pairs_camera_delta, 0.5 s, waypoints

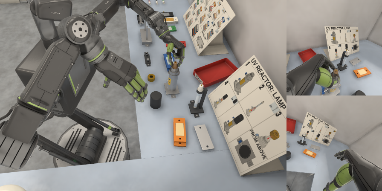R -56 -21 682, 0 62 78, 97 20 -16, 96, tips 15 -12 123, 21 106 124, 4 106 125, -13 107 122, -28 104 102. L 151 -150 1082, -5 99 15, -100 -6 4, 6, tips 15 -32 124, 15 -63 125, 6 -44 74, -10 -40 66, -22 -39 60. Base. Camera 937, 0 -62 -78

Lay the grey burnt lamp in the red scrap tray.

R: position x=+0 y=+0 z=+0 | L: position x=+0 y=-5 z=-6 grip=-6 thumb thumb_x=+1 thumb_y=-14 thumb_z=-5 index index_x=+3 index_y=+13 index_z=-5 middle middle_x=+0 middle_y=+0 middle_z=-5 ring ring_x=+0 ring_y=-1 ring_z=-5 little little_x=+1 little_y=-1 little_z=-5
